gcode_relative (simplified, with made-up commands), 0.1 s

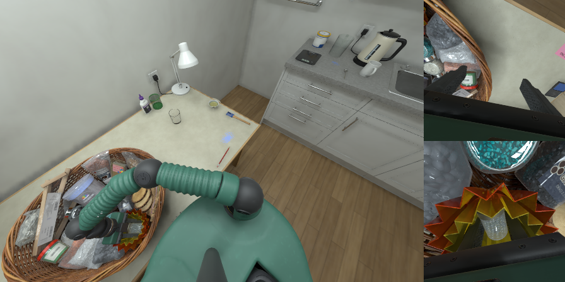R 359 182 38, -23 -20 -95, 67 -74 0, 42. L 345 456 273, 25 23 -94, -21 96 18, 110. Base. Camera 79 -49 844, 36 -41 -84, -75 -66 0

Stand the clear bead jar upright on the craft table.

T1 G91 G1 X0.1 Y0.1 Z2.8 A0.0 B0.0 C0.0 S36.9
